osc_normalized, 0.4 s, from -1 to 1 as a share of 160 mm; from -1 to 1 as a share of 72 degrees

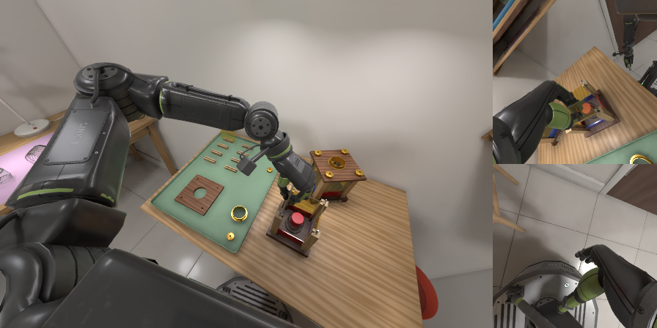R -63 -312 445, 37 52 -77, -37 -67 -64, 96, tips 15 -12 123, 21 106 124, 4 106 125, -13 107 122, -28 104 102. L 346 -11 1039, 1 1 -100, 17 99 1, 0, tips 15 -39 124, 24 -52 125, 7 -53 125, -10 -42 56, -22 -42 51. Base. Head 19 48. Camera 95 25 1423, 63 22 -74, 32 -95 0

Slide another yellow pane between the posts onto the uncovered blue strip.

[0.000, 0.000, 0.000, 0.000, 0.000, 0.000, -1.00, 0.000, 0.000, 0.000, 0.000, 0.000, 0.000, 0.000, 0.000, 0.000, 0.000, 0.000, 0.000, 0.000, 0.000, 0.000, 0.012, 0.017, 0.002, 0.004, 0.004, 0.073, 1.00, 0.000, 0.000, 0.000, 0.000, 0.000, 0.000, 0.000, 0.000, 0.000, 0.000, 0.000, 0.000, 0.000, 0.000, 0.000, 0.000, 0.000, 0.000, 0.000, 0.000]
